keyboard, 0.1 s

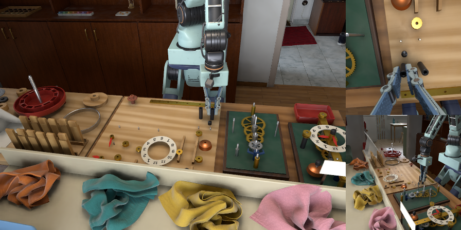R 114 623 831, 0 100 1, -100 0 3, 14. Base. Camera 681, -4 61 79, 100 6 0

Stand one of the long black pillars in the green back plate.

> r5 x6
